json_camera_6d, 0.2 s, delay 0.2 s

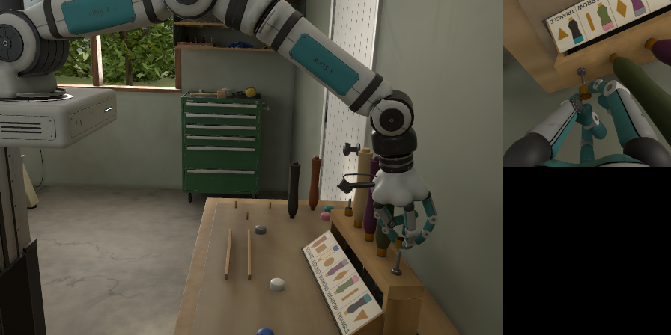R 293 137 850, 20 92 35, 92 -30 27, 39, tips 0 28 100, 16 -6 147, 16 22 147, -16 22 146, -17 -4 147. Base. Camera 1418, 3 -96 -27
{"arm": {"position": [0.293, 0.137, 0.850], "rotation": [-0.351, -0.268, 0.897, 0.916, -0.299, 0.268], "gripper": 0.039, "thumb": [0.000, 0.028, 0.100], "index": [0.016, -0.006, 0.147], "middle": [0.016, 0.022, 0.147], "ring": [-0.016, 0.022, 0.146], "little": [-0.017, -0.004, 0.147]}, "base": [0.000, 0.000, 0.000]}

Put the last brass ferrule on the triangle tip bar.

{"arm": {"position": [0.293, 0.143, 0.852], "rotation": [-0.350, -0.279, 0.894, 0.920, -0.283, 0.272], "gripper": 0.039, "thumb": [0.000, 0.028, 0.100], "index": [0.009, -0.005, 0.144], "middle": [0.016, 0.022, 0.147], "ring": [-0.016, 0.022, 0.147], "little": [-0.009, -0.004, 0.144]}, "base": [0.000, 0.000, 0.000]}
